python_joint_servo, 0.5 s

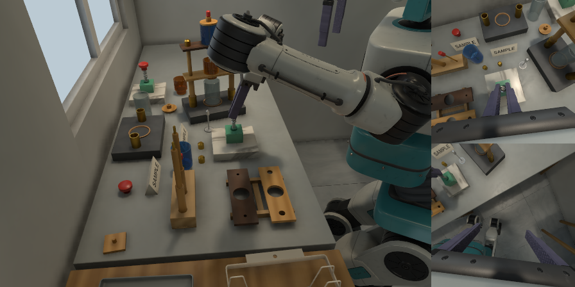R joints -13 137 46 120 -38 87 -127, 306 -211 288, 0 0 -100, 0 -100 0, 128. L joints 115 24 -108 109 -90 84 -67, 467 111 128, 29 18 -94, 52 -86 0, 15. Torso joints 278. Base. Camera 37 827 636, 46 -66 -60, -84 -55 -4
right.servo_j([-0.221, 2.383, 0.809, 2.086, -0.672, 1.511, -2.218])
right.gripper.move(0.128)
left.servo_j([1.998, 0.414, -1.889, 1.900, -1.565, 1.461, -1.161])
left.gripper.move(0.015)
torso.move(0.278)
base.move(0.000, 0.000, 0.000)

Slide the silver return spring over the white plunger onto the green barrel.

left.servo_j([1.960, 0.408, -1.916, 1.908, -1.612, 1.432, -1.134])
left.gripper.move(0.045)
